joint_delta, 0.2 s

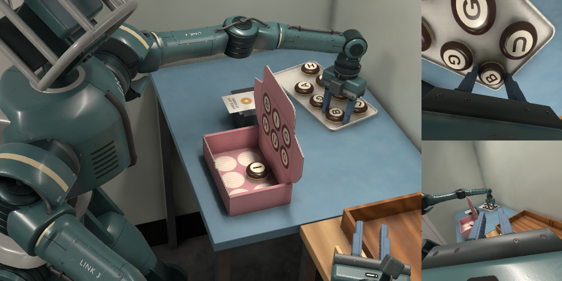R joints 76 26 -45 36 140 -90 100, 623 -150 1125, -2 100 0, 100 2 1, 28. L joints 82 45 -96 26 103 -86 42, 540 523 843, -7 -12 -99, 88 -47 -1, 57. Torso joints 361. Base. Camera 541 -848 1877, -19 74 -65, 97 24 -1

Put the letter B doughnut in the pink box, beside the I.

L500500500500500500500497 B500500500
